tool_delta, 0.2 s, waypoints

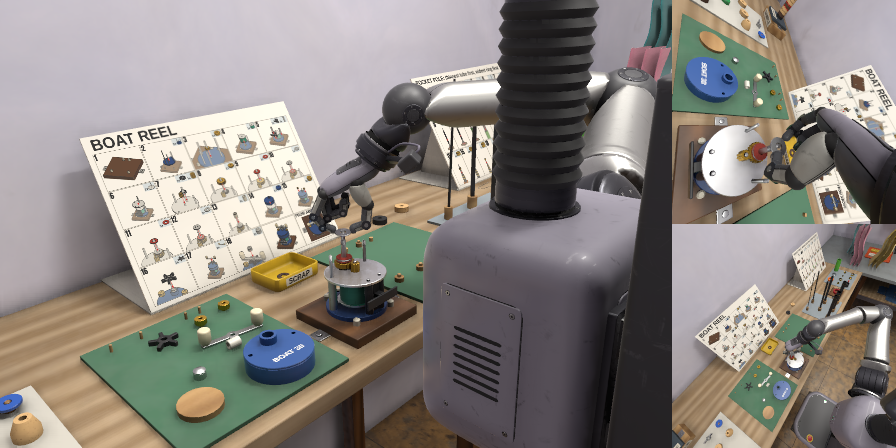R -6 307 782, 0 100 0, -100 0 6, 10, tips 14 23 91, 15 54 91, 6 37 54, -9 35 48. Base. Camera 429, -2 35 94, 100 5 0

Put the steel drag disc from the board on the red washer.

R500500506500500500490t500504499i500496500m500500500r500500500 B500500500
